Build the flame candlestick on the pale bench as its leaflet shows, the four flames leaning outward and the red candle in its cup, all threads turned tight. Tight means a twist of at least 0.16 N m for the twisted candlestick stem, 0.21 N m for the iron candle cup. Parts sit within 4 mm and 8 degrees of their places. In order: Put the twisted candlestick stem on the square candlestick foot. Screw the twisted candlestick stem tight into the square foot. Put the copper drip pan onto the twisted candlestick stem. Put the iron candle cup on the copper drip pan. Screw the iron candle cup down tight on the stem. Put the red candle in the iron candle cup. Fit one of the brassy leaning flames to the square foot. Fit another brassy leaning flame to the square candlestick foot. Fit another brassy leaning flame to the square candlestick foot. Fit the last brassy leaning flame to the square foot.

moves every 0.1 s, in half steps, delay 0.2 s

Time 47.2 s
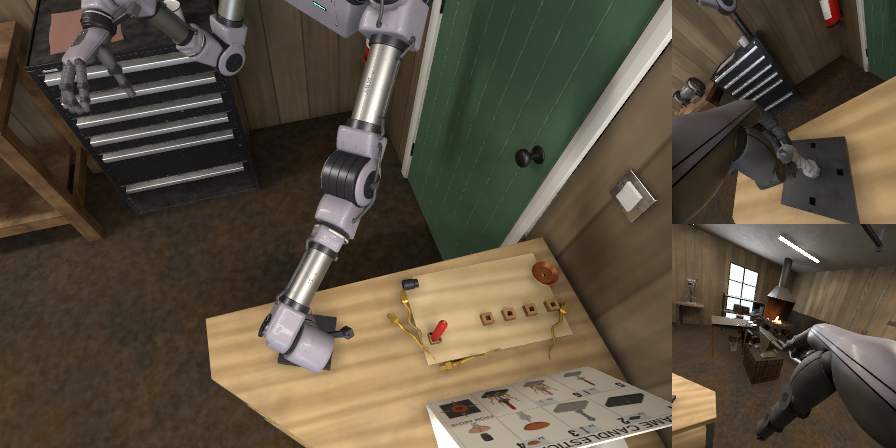C559 R381655420521583447455460420096t515488623i526605624m505606625r484606622l460602603e423686498 L480745329500600500540500409023t515473624i522434625m505435625r488457556l472460551e506662373

Lt499500500i500500501m500499500
L500498500500498500500t500501500i500499500
L500500500500492500500m500499500
L501502497500468500500i500499500m500499500
L501500497500442500500t500502500i500497500m500497500
L504500500500428500500t500505500i501493500m500494500r500501503l500501502
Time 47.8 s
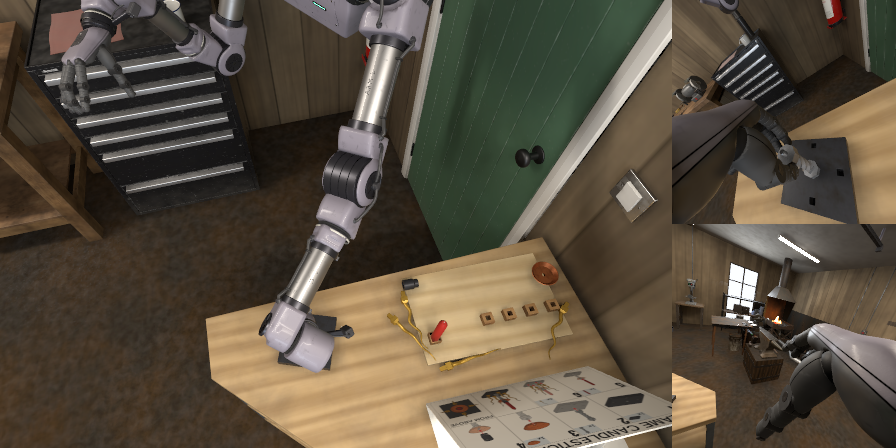C559 R381655420520583447455460420096t515488623i526605624m505606625r484606622l460602603e423686498 L480745329500600500545500411027t515475624i522432626m505434625r488457556l472460551e511665375

L501500502500412500500t500504500i501494499r500502506l500501504
L501500502500400500500i500497499m500496500r500503507l500501504
L502502504499396503500r500501506l500501505
L501502502499394503500i500501500r500500504l500501504
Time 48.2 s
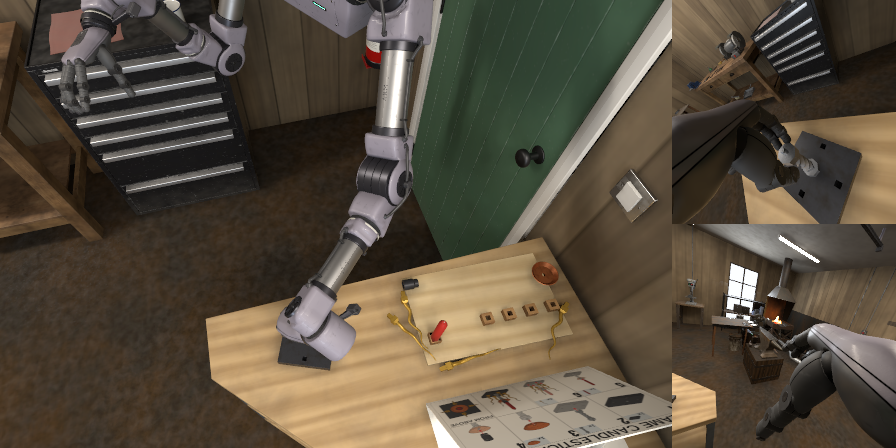C559 R381655420521583447455460420096t515488623i526605624m505606625r484606622l460602603e423686499 L480745329502600500587499451037t515479624i523426625m505428625r489459560l473461554e533677386

L501500502499394503500l500501504
L498500501498392501500r500500502
L498500501498392501500r500500501
L497500499496396502500
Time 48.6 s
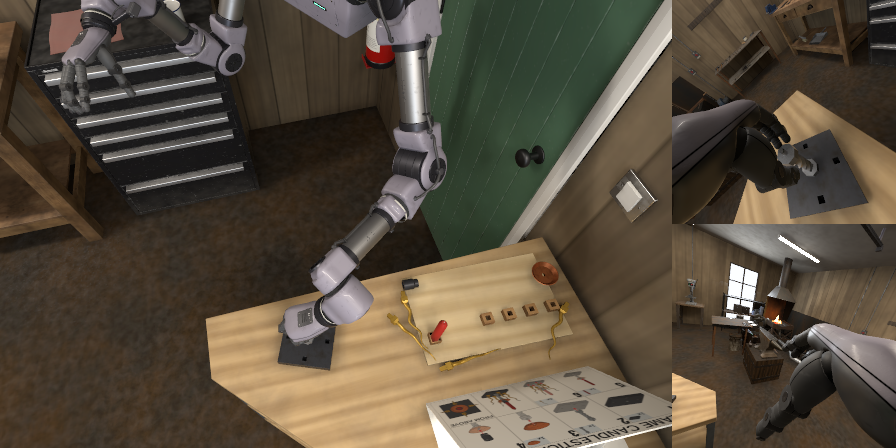C559 R381655420521583447455460420096t515488623i526605624m505606625r484606622l460602603e423686499 L481745329501600501596498527037t515479624i523427625m505427625r489460565l473462559e546684402

L500500500496396500500
L500500500497394499500
L498502501497394499500
L497500499496396497500
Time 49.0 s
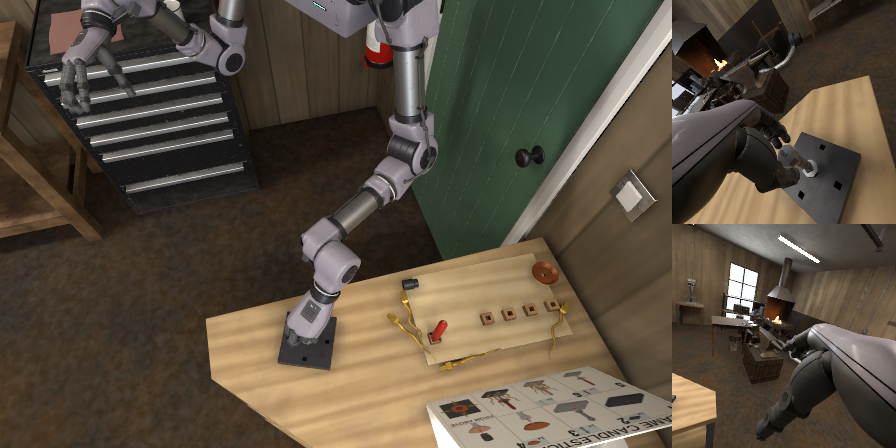C559 R381655420521583447455460420096t515488623i526605624m505606625r484606622l460602603e423686498 L480745329500600501549499587037t515479624i523427625m505427625r489460566l473462560e537690417

L497500499498396496500
L499500498498396496500
L499500498499392498500
L500498500501394497500
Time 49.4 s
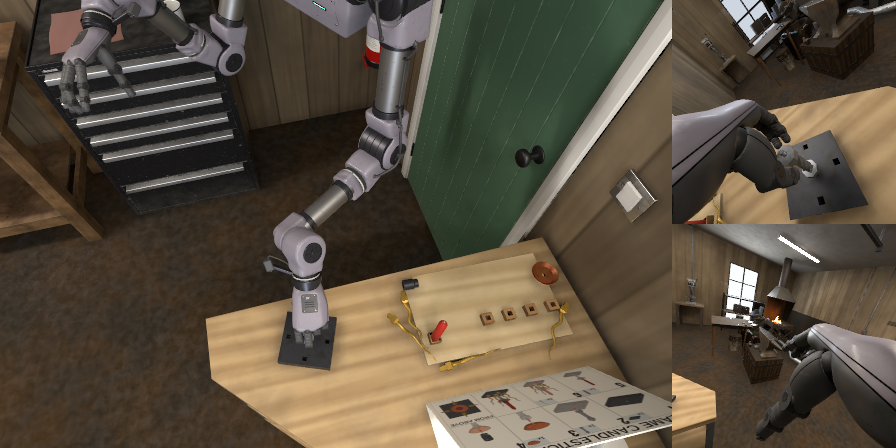C559 R381655420520583447455460420096t515488623i526605624m505606625r484606622l460602603e423686498 L480745329499600501473499596037t515479624i523427625m505427625r489460566l473462560e519690419

L500498500500392496500
L499498498500394496500
L497498499501394497500
L500498500501396497500
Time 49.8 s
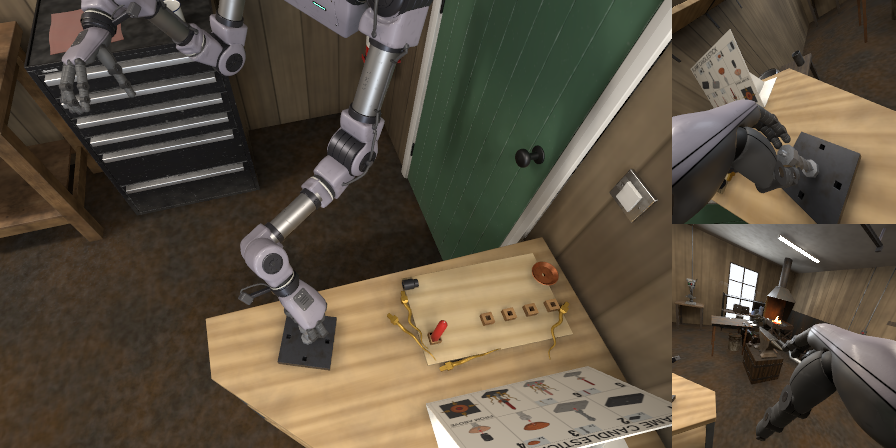C559 R381655420520583447455460420096t515488623i526605624m505606625r484606622l460602603e423686498 L480745329499600500413499549037t515479624i523427625m505427625r489460566l473462560e502683406

L502498499501400497500
L502498499502406499500
L502496499502438499500
hold
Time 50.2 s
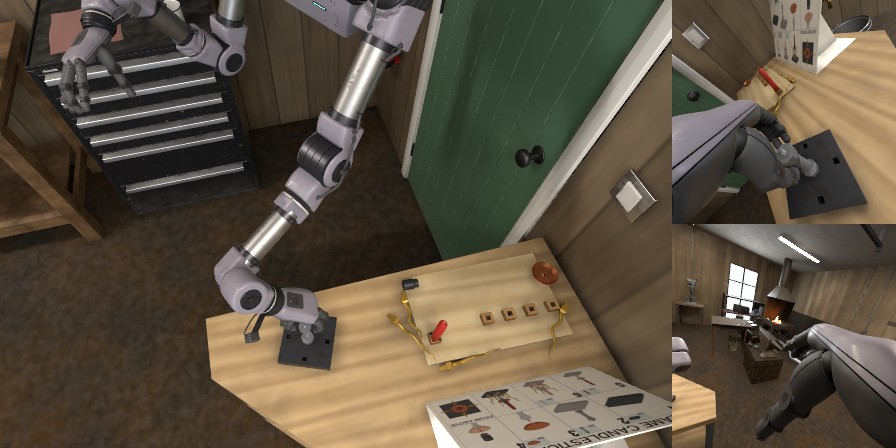C559 R381655420520583447455460420096t515488623i526605624m505606625r484606622l460602603e423686498 L480746329500600499403499477037t515479624i523427625m505427625r489460566l473462560e490667388

L502498504
L501500502502500499500
L500500500
hold
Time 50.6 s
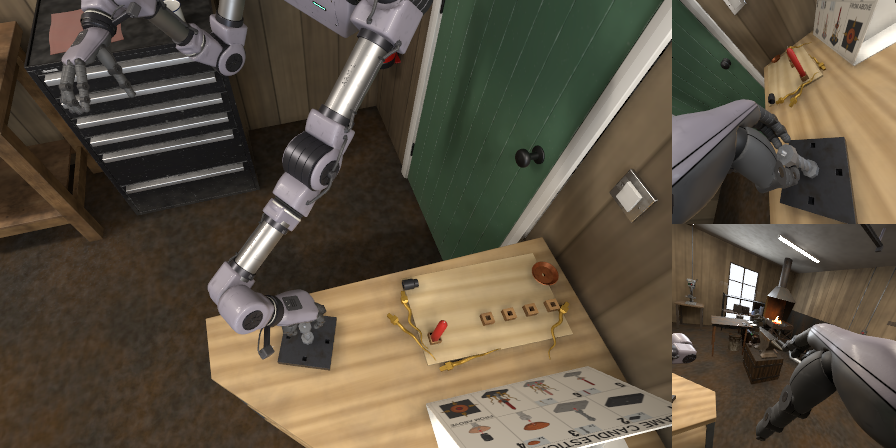C559 R381655421520583447455460420096t515488623i526605624m505606625r484606622l460602603e423686498 L480745329500600500409500458037t515479624i523427625m505427625r489460566l473462560e488663385

hold
Lt500499500i500501500m500501500
Lt500495500i500505500m500505500
hold
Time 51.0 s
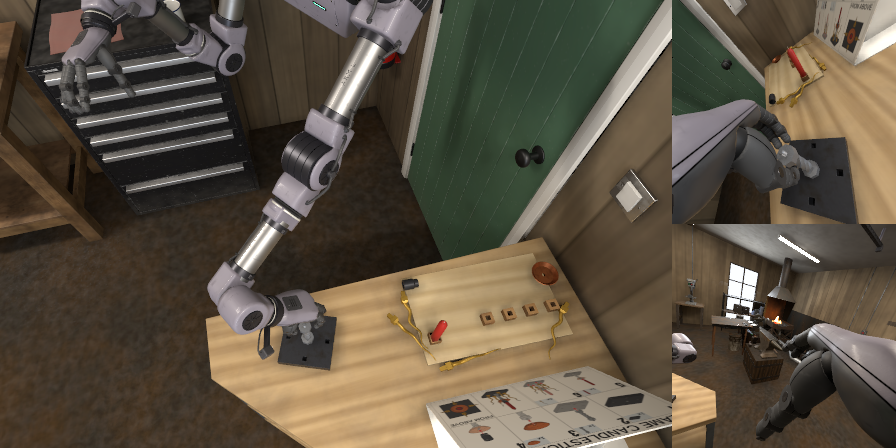C559 R381655420520583447455460420096t515488623i526605624m505606625r484606622l460602603e423686498 L480745329500600500409500458037t515479624i523427625m505427625r489460566l473462560e488663385

Lt500495500i500505500m500505500
Lt500496500i500505500m500505500
Li500501500m500501500
Lt502482495i499508498m500508497r500500498l500500498
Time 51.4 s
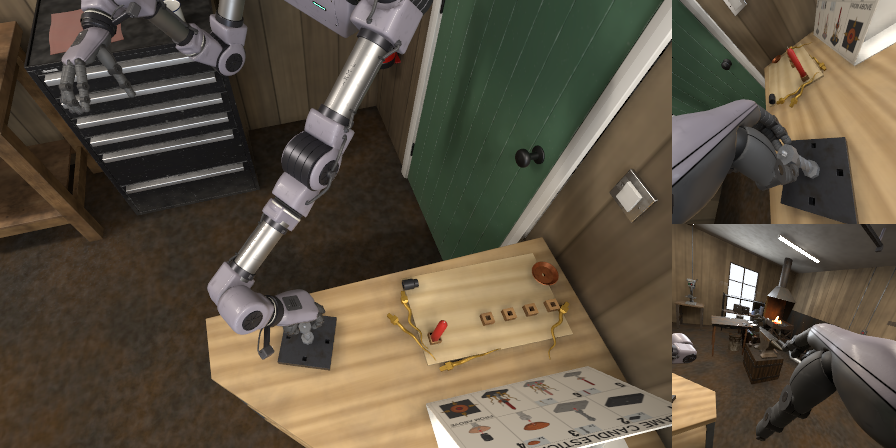C559 R381655420520583447455460420096t515488623i526605624m505606625r484606622l460602603e423686498 L480745329500600500409500458027t515474624i522432625m505433625r489460566l473462560e488663385

Lt504467487i499515495m500514493r500500497
L500500500500504500500t504467486i499516494m500515493r500500497l500500497
L502500499500536500500t504469488i499517495m500515494r500500497
L502500499500572500500t503472490i499516496m500514495r500500497l500500498
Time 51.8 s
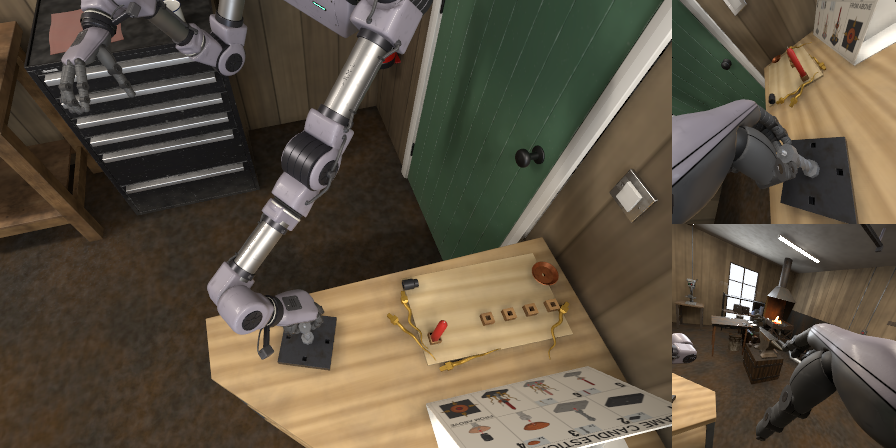C559 R381655420520583447455460420096t515488623i526605624m505606625r484606622l460602603e423686498 L480745329500600500409500459022t515471624i522434625m505435624r489460563l473462557e488663385

L502500499500594500500t503475491i499514496m500513495r500500497l500500498
L502500499500604500500t503478492i499512496m500510496r500500497l500500498
L502500499498606501500t502483494i499509497m500508497r500499497l500500498
L502500499498604501500t502487496i499507498m500506498r500499497l500499498
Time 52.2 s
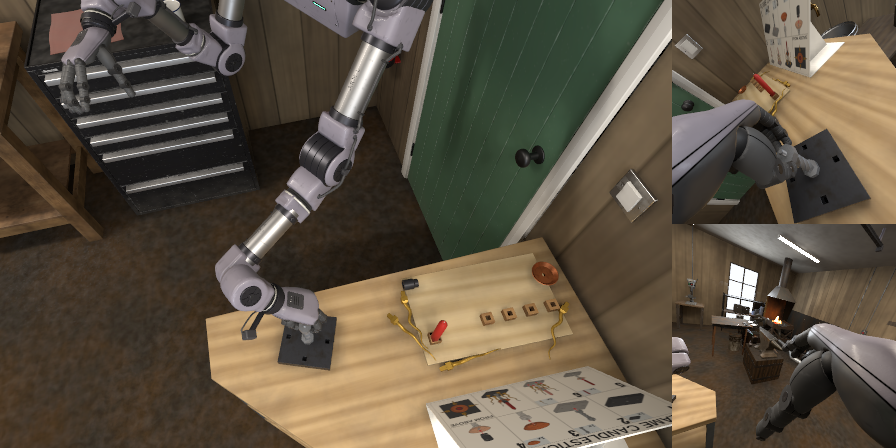C559 R381655421521583447455460420096t515488623i526605624m505606625r484606622l460602603e423686498 L480745329500600501402500522022t515472624i522434625m505435625r489460559l473462555e498679402

L500500500498606501500i500506499m500505499l500499498
L500500500500608500500t501485496i499507498m500506498r500499499l500499498
L501500497501606502500t501482495i499509497m500507497
L501500497499606503500r500498499l500499499
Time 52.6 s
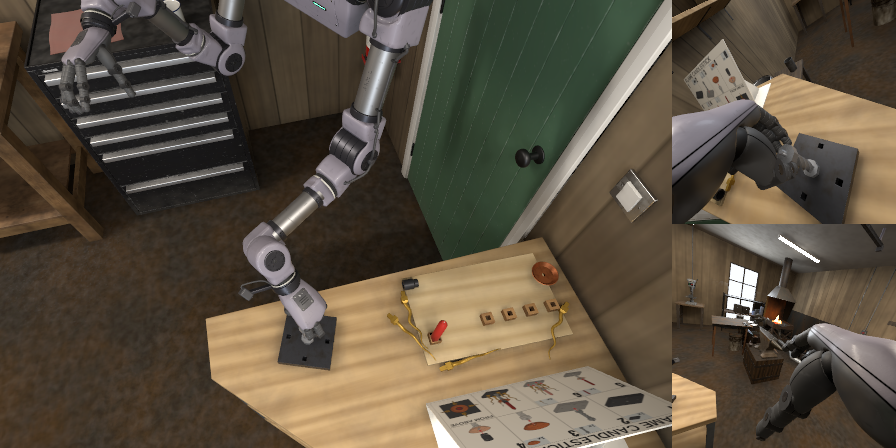C559 R381655421521583447455460420096t515488623i526605624m505606625r484606622l460602603e423686499 L480745329501600501446500584023t515472624i522434625m505435625r488459557l473461552e514689417

L500500500499606503500t502480494m500508497l500499499
L500498500499608503500t502478493i499510497
L501498497499604503500t502477493i499511497m500509497
L499500498499606503500
